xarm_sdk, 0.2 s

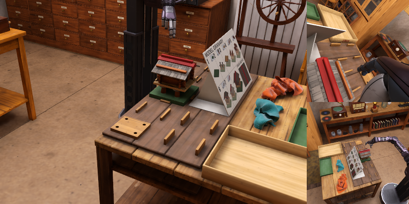R 498 -528 313, 0 0 -100, 67 -75 0, 81, tips 13 -11 103, 20 89 104, 6 90 105, -8 34 55, -18 33 50. Base. Camera 1336 -1752 778, -53 70 -49, 79 62 3
arm.set_servo_cartesian([497.9, -527.7, 312.7, -180.0, -0.2, 41.8])
arm.set_gripper_position(850)
arm.move_thumb(12.7, -10.8, 103.0)
arm.move_index(20.1, 89.4, 104.2)
arm.move_middle(5.7, 89.9, 105.3)
arm.move_ring(-8.2, 34.3, 55.1)
arm.move_little(-18.1, 33.2, 49.5)
base.move(0.0, 0.0, 0.0)

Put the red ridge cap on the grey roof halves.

finish()
